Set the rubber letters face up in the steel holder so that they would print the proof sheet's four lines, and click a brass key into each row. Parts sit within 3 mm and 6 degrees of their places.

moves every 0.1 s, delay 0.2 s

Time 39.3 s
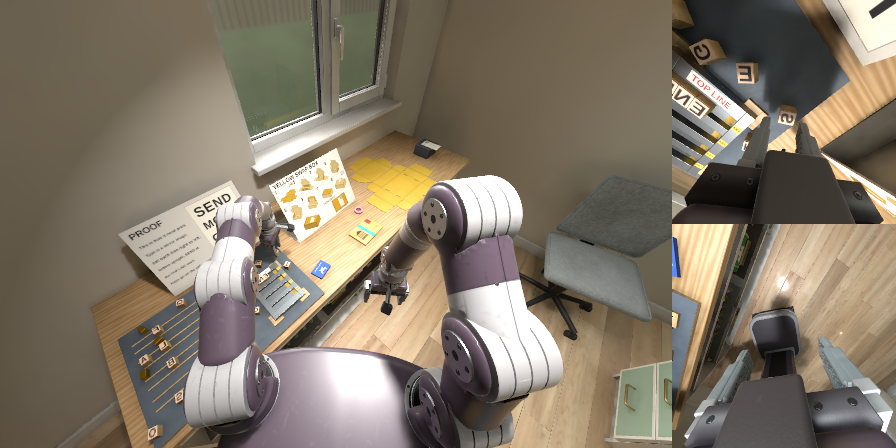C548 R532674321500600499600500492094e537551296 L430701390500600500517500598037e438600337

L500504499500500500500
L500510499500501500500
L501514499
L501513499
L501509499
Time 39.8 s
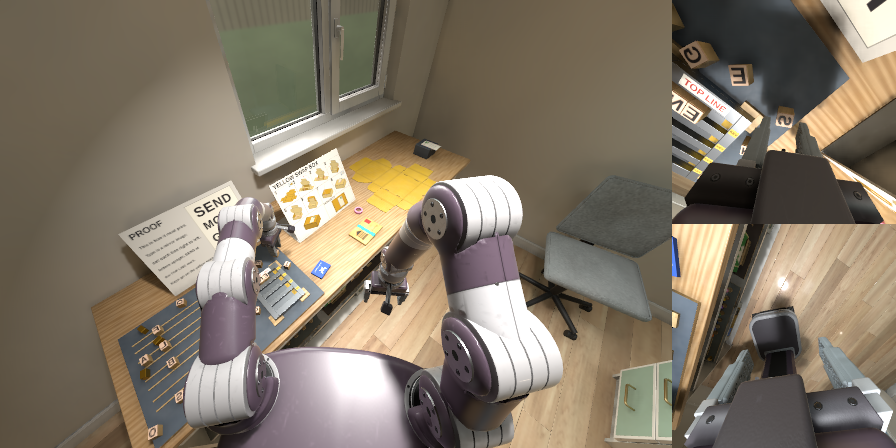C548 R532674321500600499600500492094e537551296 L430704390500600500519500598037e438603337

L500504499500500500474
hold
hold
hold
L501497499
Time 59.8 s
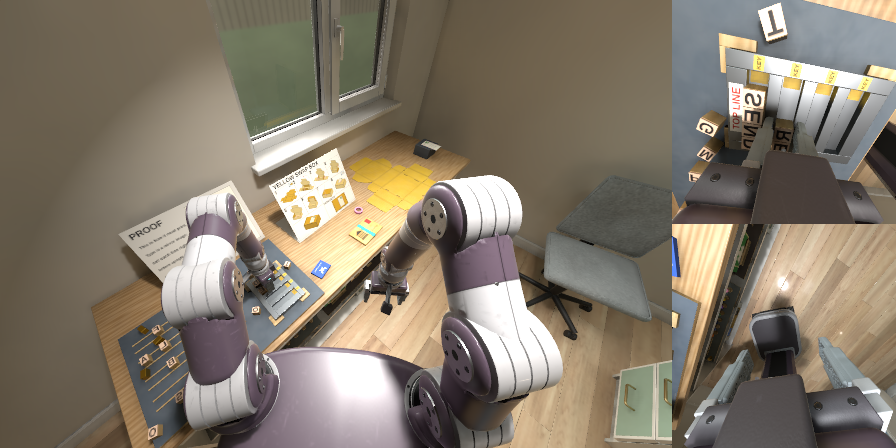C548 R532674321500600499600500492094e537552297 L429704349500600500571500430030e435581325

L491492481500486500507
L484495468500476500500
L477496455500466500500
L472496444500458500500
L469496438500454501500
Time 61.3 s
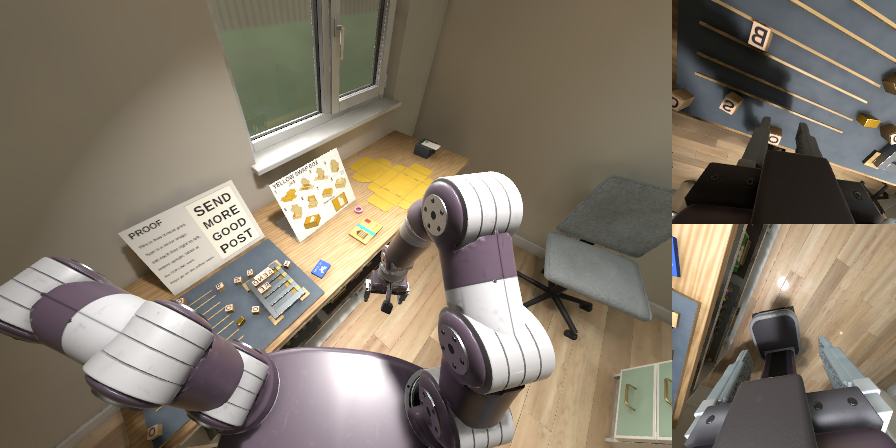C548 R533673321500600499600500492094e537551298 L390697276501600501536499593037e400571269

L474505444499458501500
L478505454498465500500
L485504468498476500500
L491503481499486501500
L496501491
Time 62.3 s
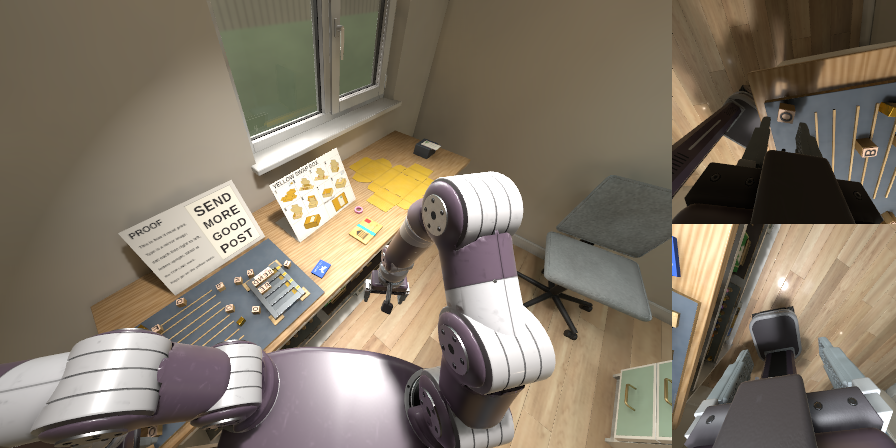C548 R533673321500600499600500492094e537551298 L375700245500600500457500590037e392575248

L501500501
hold
hold
hold
L500505500500499500500
L499511499
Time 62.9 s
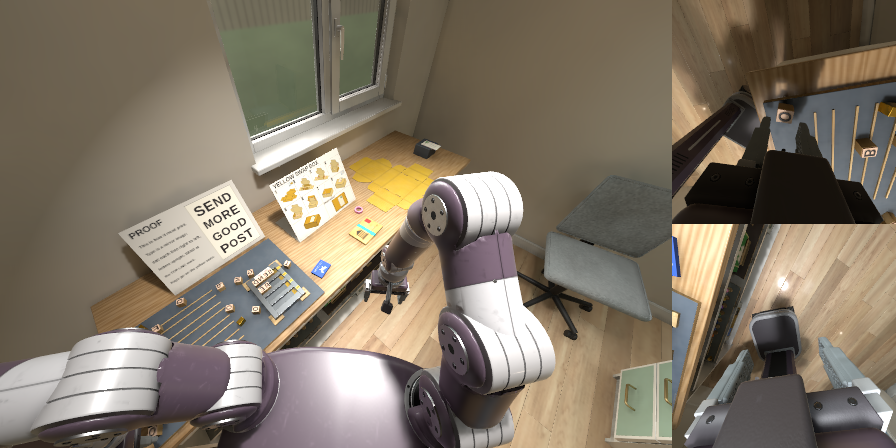C548 R533673321500600499600500492094e537551298 L375700245500600500457500591037e392575249

L499514499
L500513500
L500509500
L501504500500500500474
hold
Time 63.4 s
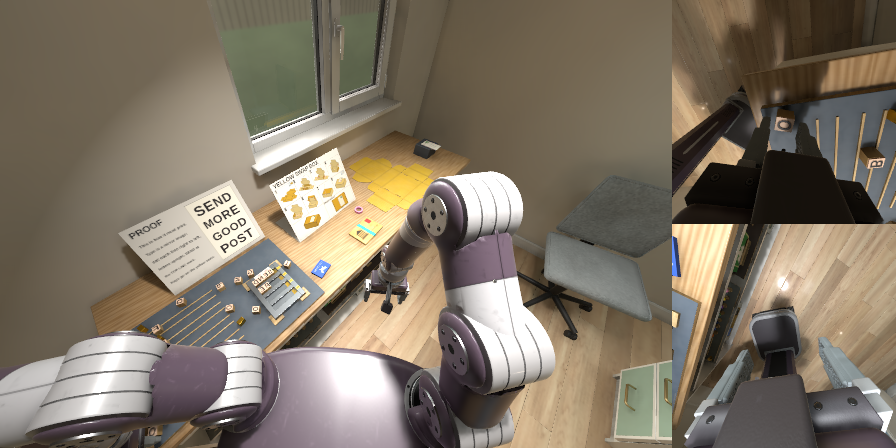C548 R533673321500600499600500492094e537551298 L374706245500600500457500590037e389581248

hold
hold
L501497500
L501487500
L501475501
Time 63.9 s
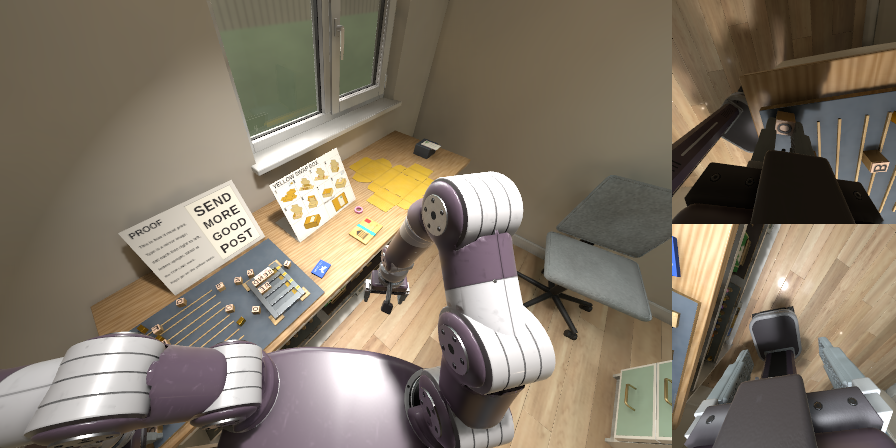C548 R533673321500600499600500492094e537551298 L374707245500600500457500590023e389581248

L504471506500499500500
L510475515500498500500
L517484529500497500500
L524491543500496499500
L531495555500495499500e512492543
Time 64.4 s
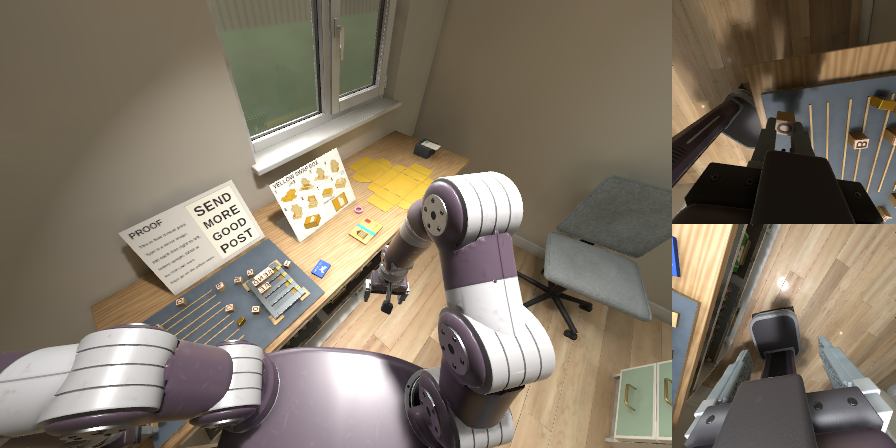C548 R533673321500600499600500492094e537551298 L377695252499600500454500589023e395570254

Re500501499 L535496562500495500500e524495549
Re500500501 L537497565500495500500e533498550
L537497566501494500500e532499550
Re500500501 L537498566501494499500e528499550
L537499565501493499500e528500551
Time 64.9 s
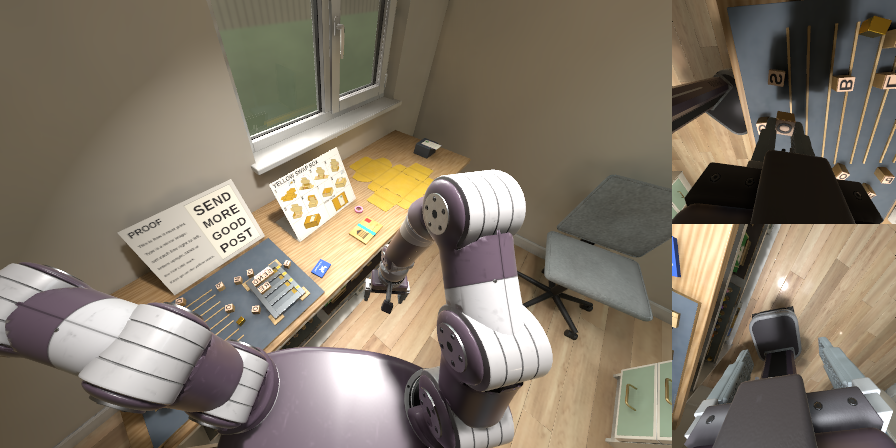C548 R532672321500600499600500492094e537550298 L394692283499600499446500584023e407567278

L536499565500494500500e534502547
L536499565500494500500e536504543
L537500566501494500500e535506539
L539501566502494499500
L538502566502494499500
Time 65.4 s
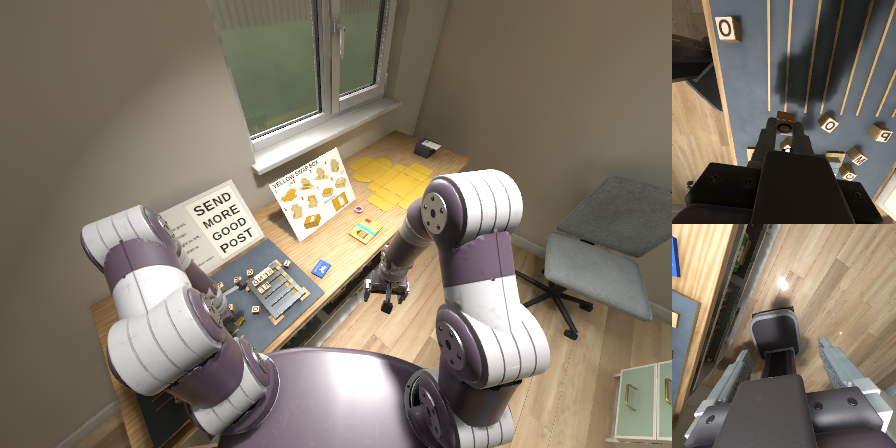C548 R532673321500600499600500492094e536550298 L413693317499600499437501578023e423568303

L537503565501494499500
L533503559501495499500
L529503551501496499500
L521503536501497499500
L513505523501498500500
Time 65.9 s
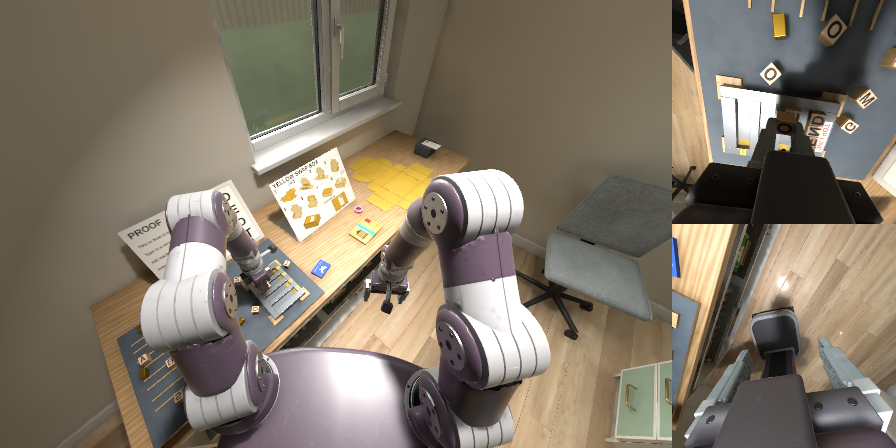C548 R532673321500600499600500492094e536550297 L430695348500600499430501572023e437575318

L506510511
L503514503
L501510500
L500504499
hold
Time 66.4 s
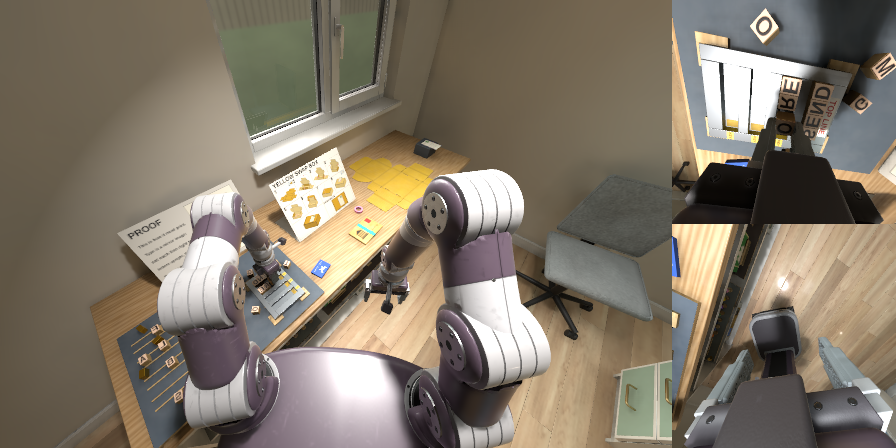C548 R532673321500600499600500492094e537550297 L434700354500600500429500570023e440581323

hold
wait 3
L500499498
hold
hold
hold
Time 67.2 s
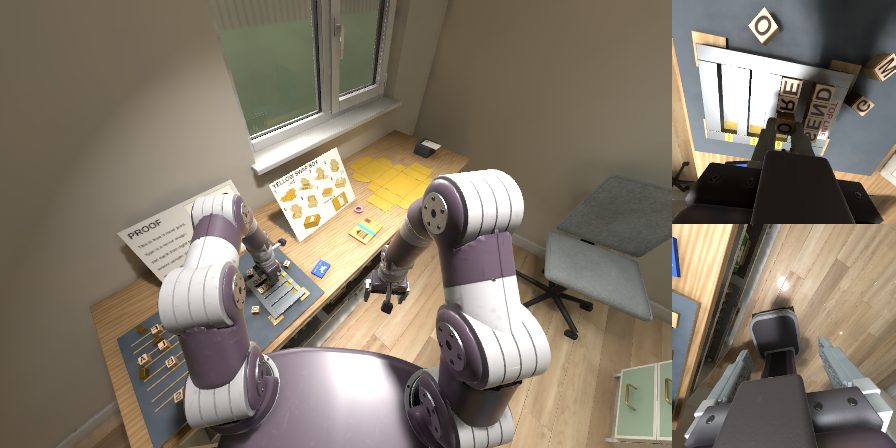C548 R532673321500600499600500492094e536550297 L434700354500600500429500570023e439581323

hold
L500500498500499500500
L500502498
L500504498
L500505498
L499505498
L499504498501500500500
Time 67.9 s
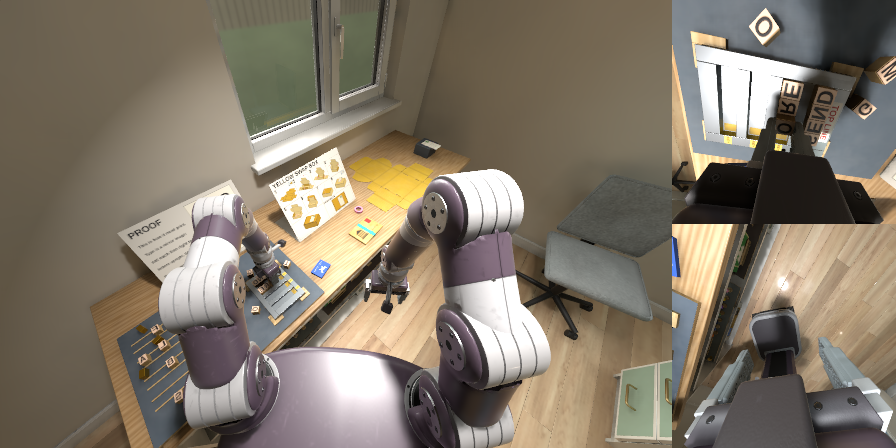C548 R532673321500600499600500492094e536550298 L434702354500600500428500570023e439582323

L500504498
L500503499
L500501499
hold
hold
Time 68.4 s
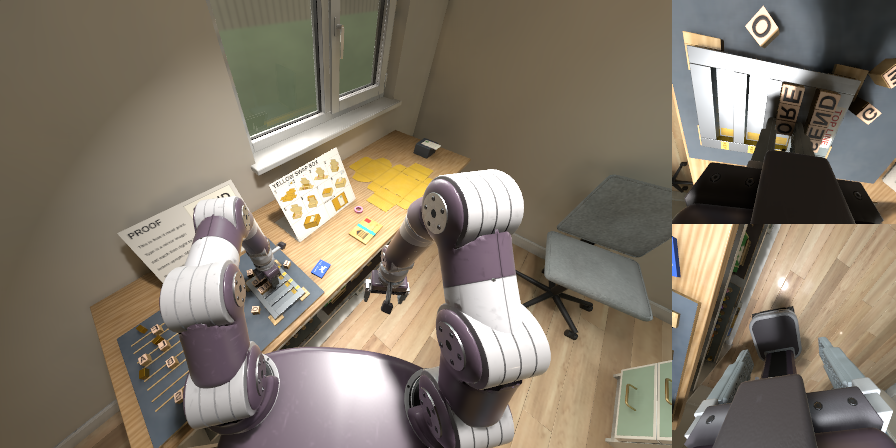C548 R532673321500600499600500492094e536550298 L433704354500600501428500570023e438584324

L500500499499500500510
L500500499500500500507
L501500499500500500500
hold
hold
hold
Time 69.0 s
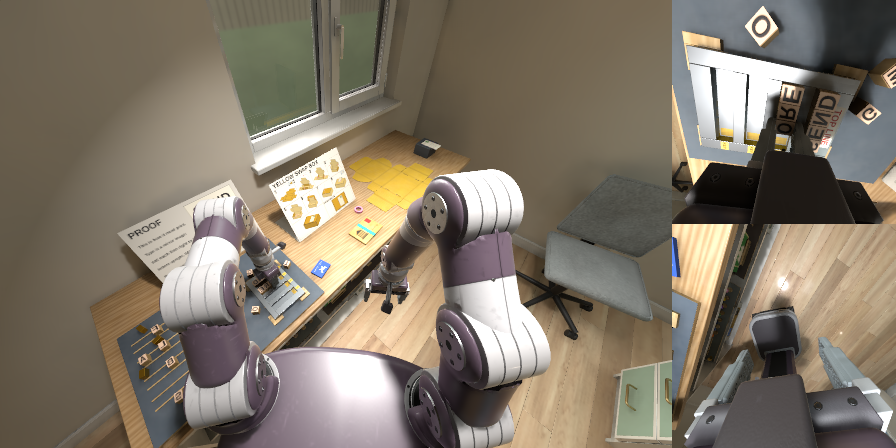C548 R532673321500600499600500492094e536550298 L433704354500600500428500570027e439584324

L500494499
L500486499
L497483499500498500500
L491488500500493500500
L481494501500484500507
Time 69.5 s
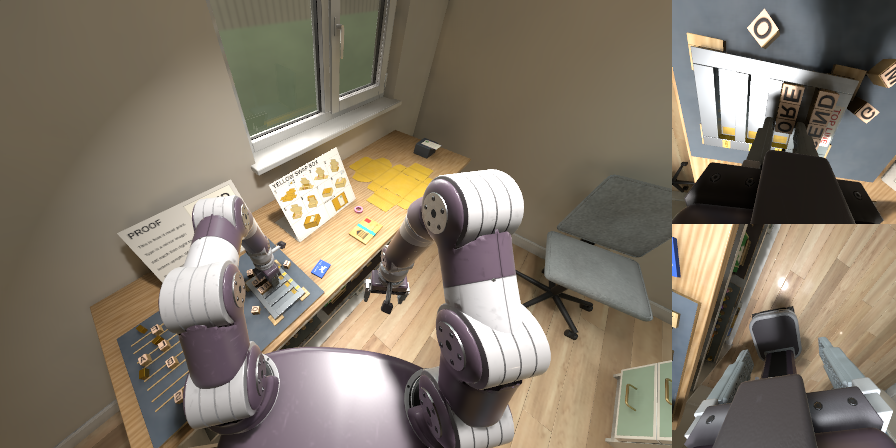C548 R532673321500600499600500492094e536550297 L433701353500600500428500570030e439580322

L468496503500475500500
L456497504500466500500
L447498505500459501500
L446500505500458501500
L451501505500461501500
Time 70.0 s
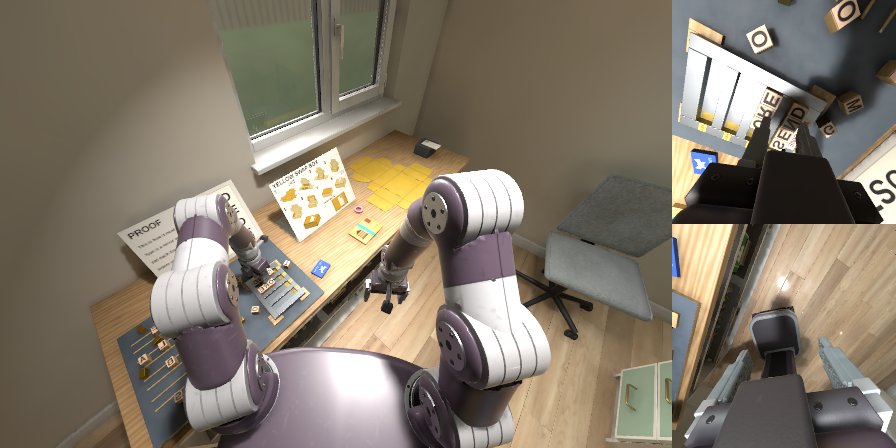C548 R532673321500600499600500492094e536550297 L417698355501600500406501534037e427581321

L462502503500469501500
L474502502500479501500
L486502501500489501500
hold
hold
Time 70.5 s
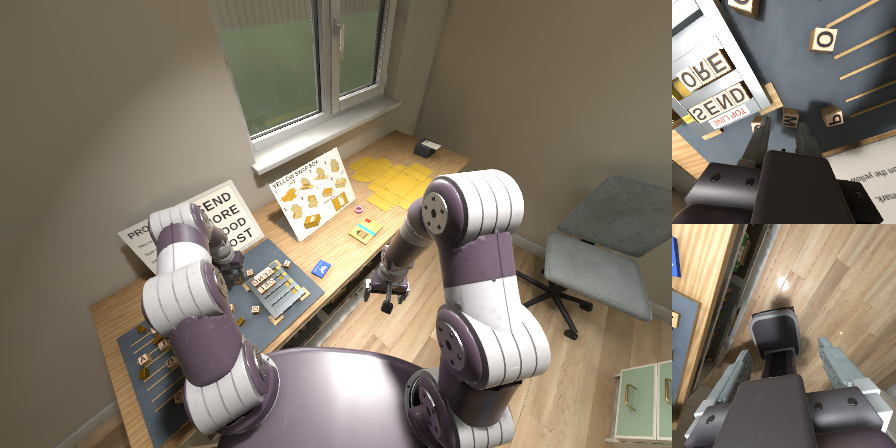C548 R533673321500600499600500492094e537550297 L397699357501600500402501479037e417587320

hold
hold
hold
L500504500
L500510500500501500500
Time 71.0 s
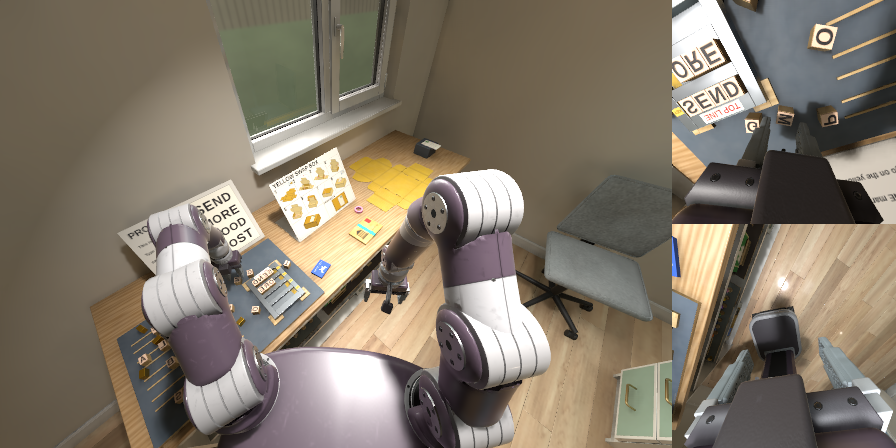C548 R532673321500600499600500492094e537550298 L397700357500600500403500478037e417587320

L500514500
L500514499
L501509499
L501503499501500500474
L501500499
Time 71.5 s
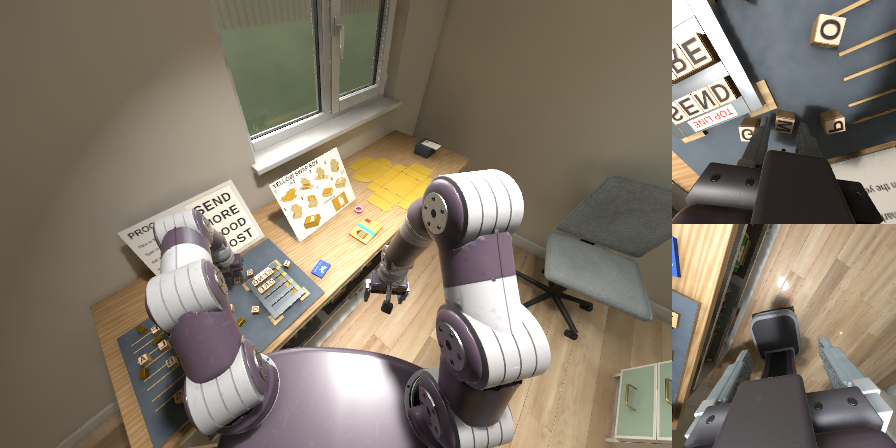C548 R533673321500600499600500492094e537550297 L396706358500600500402500479037e416592322

hold
hold
L501497499
L501487499
L502475499500501501500
L507470499500505501500
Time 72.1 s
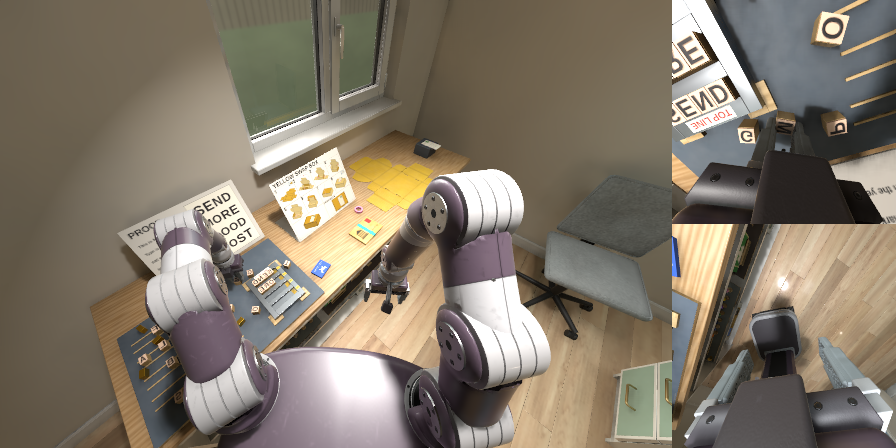C548 R533673321500600499600500492094e537550297 L396706358501600500402501479023e416591321

L516474499499510500500
L531483499499520499500
L544492500500529499500
L556497500500538500500
L562499500500542500500
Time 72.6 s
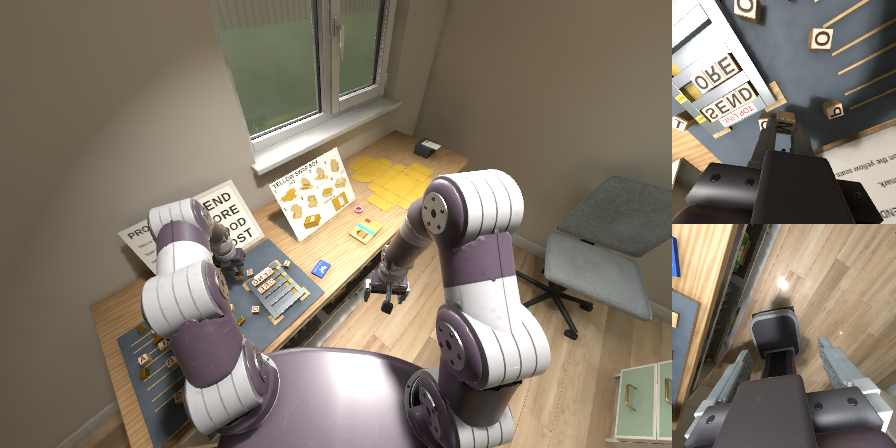C548 R533673321500600499600500492094e537550298 L405694358500600500400500500023e425580320

L560500499500540499500
L552501499500535498500
L537503499500526499500
L523505499500516499500
L511511500500508499500
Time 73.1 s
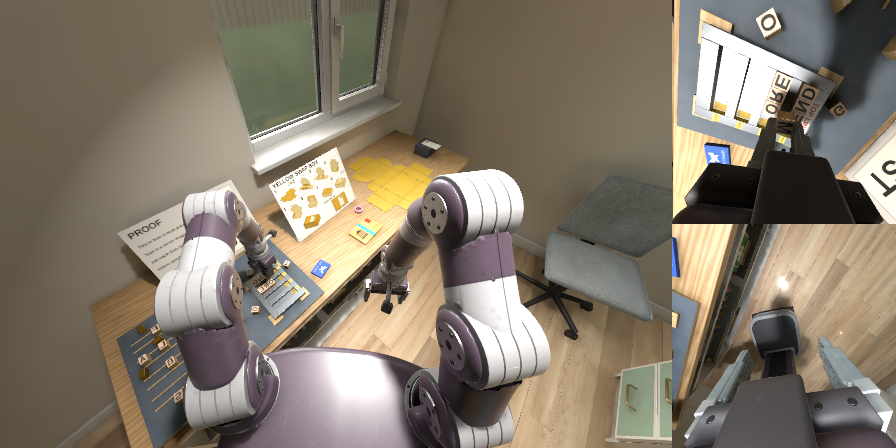C548 R532673321500600499600500492094e536550298 L433694358499600500422500562023e441578322

L504514500
L501510499
hold
L500500499
hold
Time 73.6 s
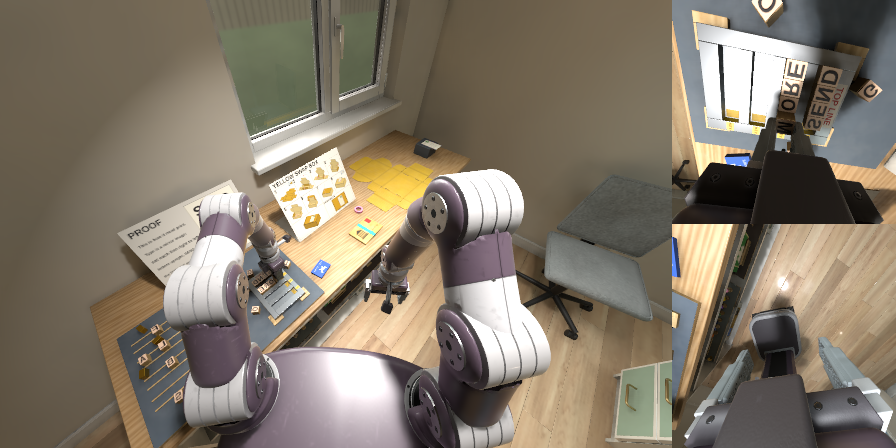C548 R532673321500600499600500492094e537550297 L438700358500600500429500570023e442581324

hold
L500501499
L500502499
L500504499
L499505498
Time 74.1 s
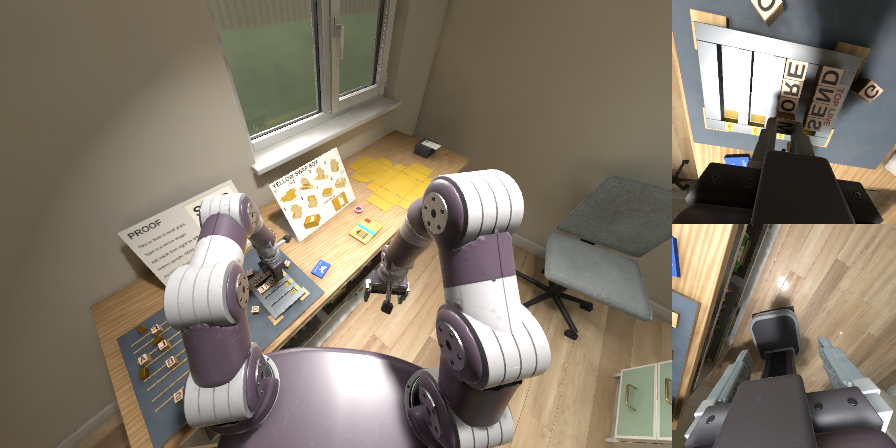C548 R532673321500600499600500492094e536550297 L438700358500600500429500570023e442582324

L499505498
L499504498
L499504498
L499504498
hold
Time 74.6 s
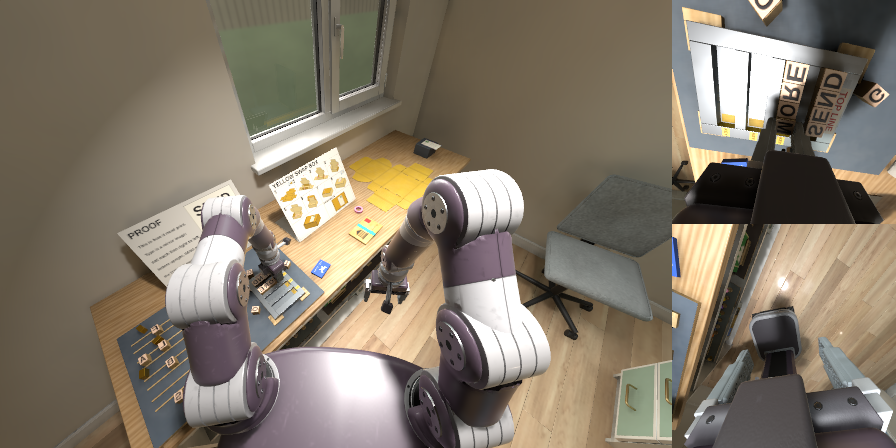C548 R532673321500600499600500492094e536550298 L437703357500600500429500570023e441584325

L500501498
hold
hold
L500499499
hold
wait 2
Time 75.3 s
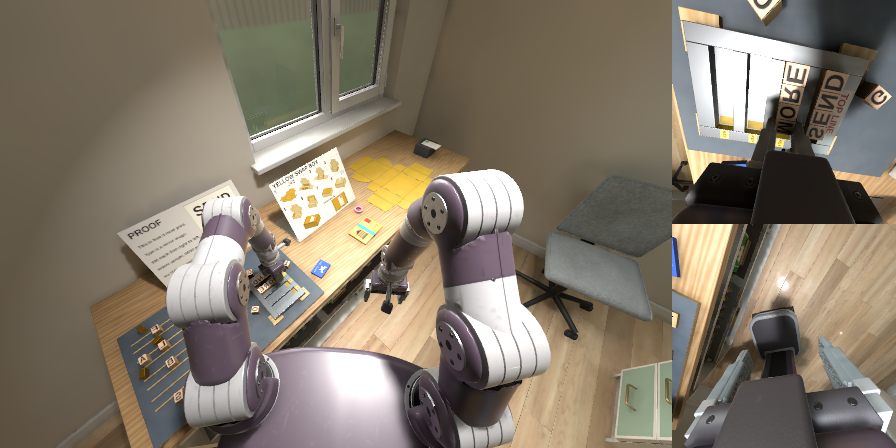C548 R532673321500600499600500492094e536550297 L437704357500600500429500570023e441585325

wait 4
L500499499500500500510
L500499499500500500507
hold
hold
L501497499
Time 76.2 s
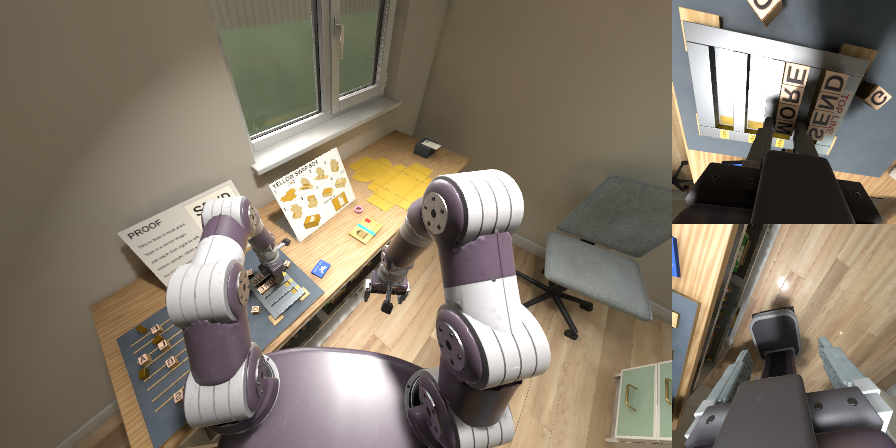C548 R532673321500600499600500492094e536550297 L437704357500600500429500570030e441585325

L500490499
L498484498
L492485496500504500500
L484490494500511500507
L468494490500522500500
L453495486500531500500
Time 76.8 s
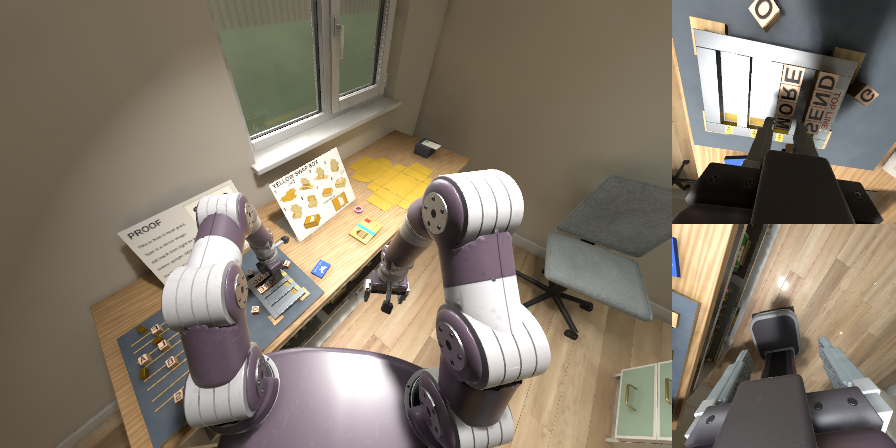C548 R532673321500600499600500492094e536550298 L435699357500600500432500573031e439580323

L441495483500538500500
L434496480500543500500
L431497479500545500500
L431498479500546501500
L431499479500546501500
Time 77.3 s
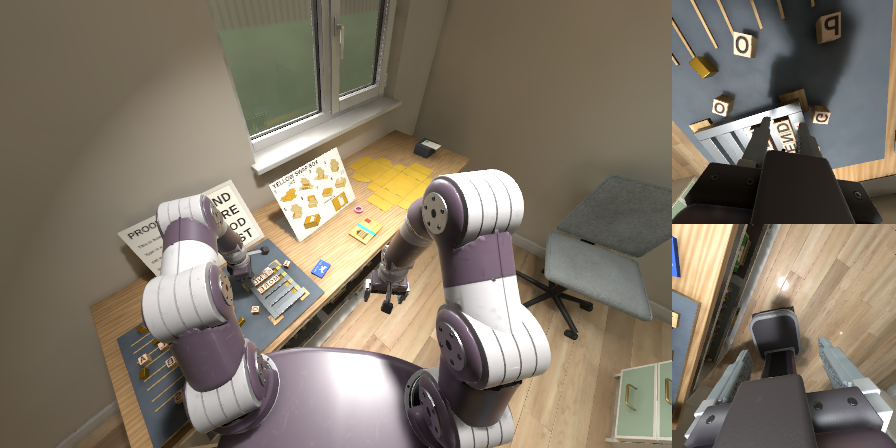C548 R532673321500600499600500492094e537550298 L407697349501600500488500599037e420579316

L431500479500546501500
L430501479500545501500
L432502480500544501500
L438503481500541501500
L448504484500535501500
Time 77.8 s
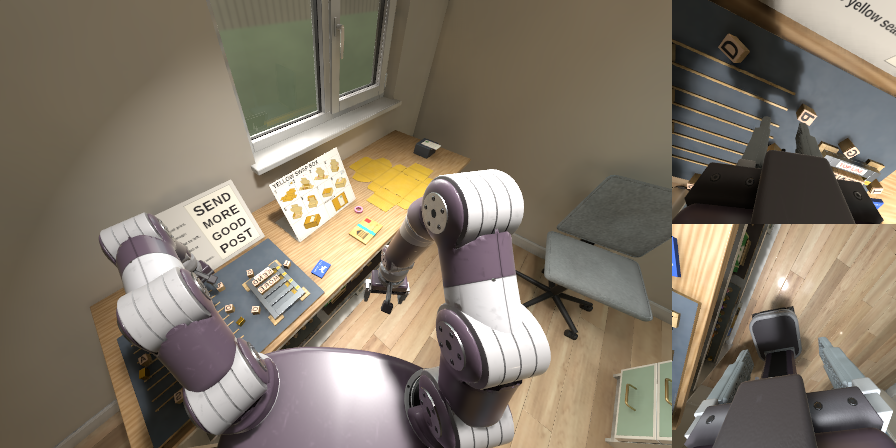C548 R533673321500600499600500492094e537550298 L371697338501600500565499576037e400586307

L464504488500524501500
L478503493500515501500
L490502497
hold
hold
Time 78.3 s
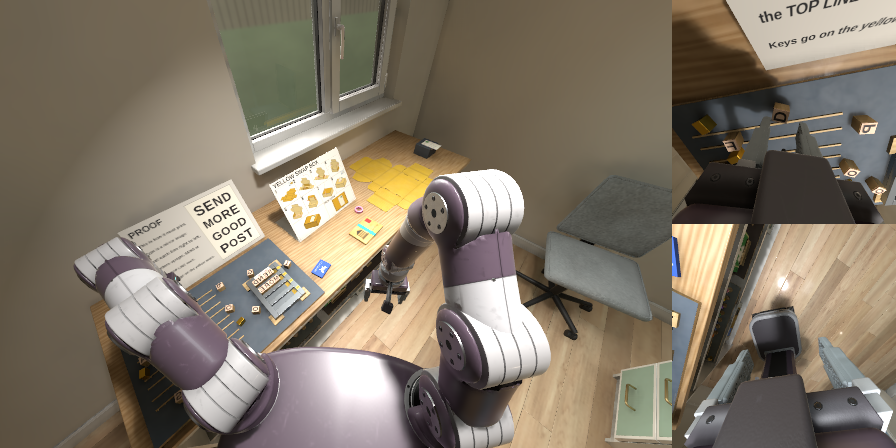C548 R533673321500600499600500492094e537550298 L350699332501600500592499538037e391594303

hold
hold
L501504498500501500500
L501510497500502500500
L501514498
L501514499
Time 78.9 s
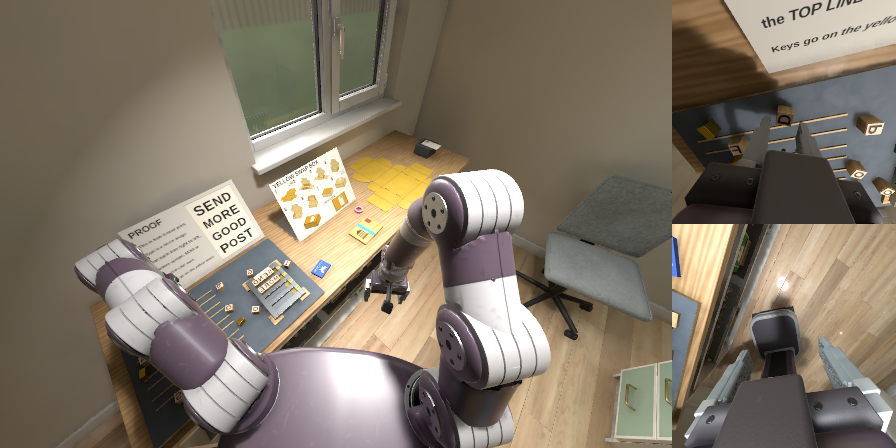C548 R533673321500600499600500492094e537550298 L350701332500600500593500537037e391596303

L501509499
L501503499501500500474
L501500499
hold
hold
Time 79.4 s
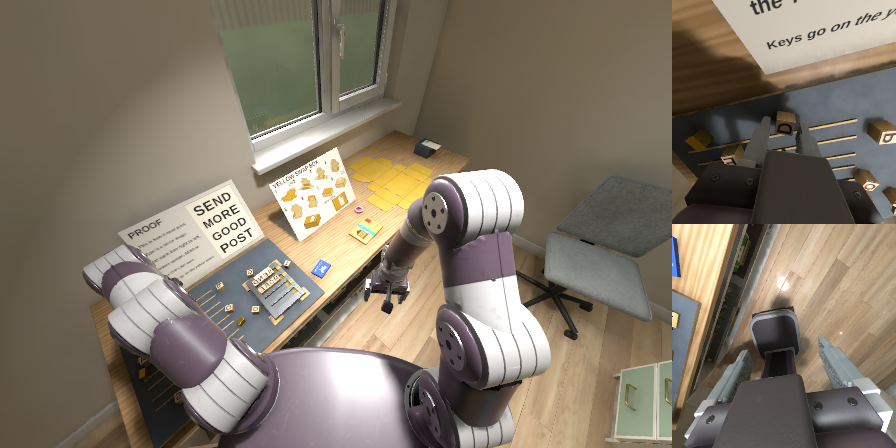C548 R533673321500600499600500492094e537550298 L350706332501600500593499537024e390600303

L501497499
L501487499
L502475499
L508470500500496501500
L516472501500490500500
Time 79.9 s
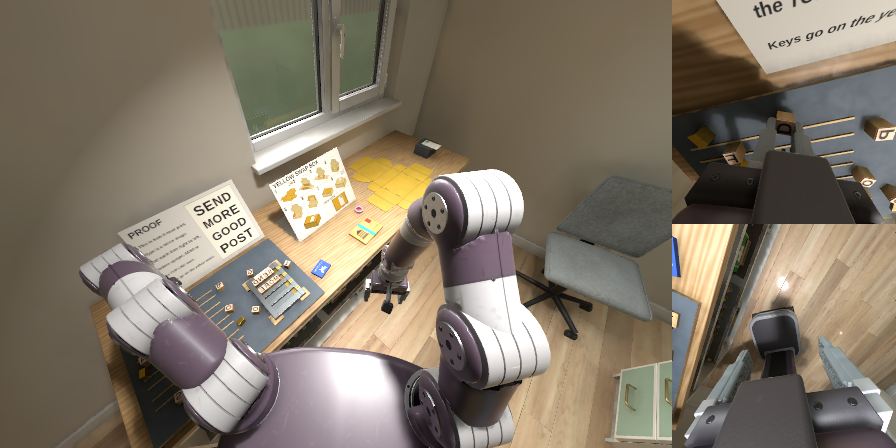C548 R533673321500600499600500492094e537550298 L350702332500600500593500537023e391595303

L530481502499480500500
L545490503499470499500
L557494504500462500500
L564495504500457500500
L568496504500454499500
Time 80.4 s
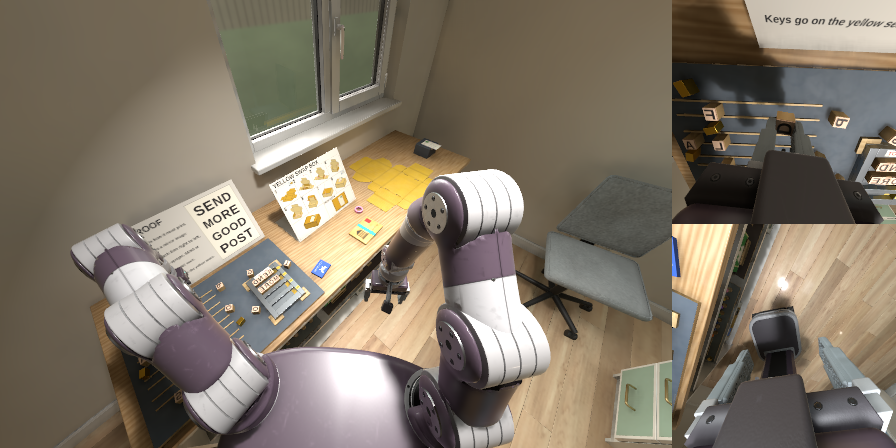C548 R533673321500600499600500492094e537550298 L368693334499600500570501571023e401581305

L568498504500454499500
L568499504500454499500
L568500505500454499500
L568501505500454499500
L567502505500454500500
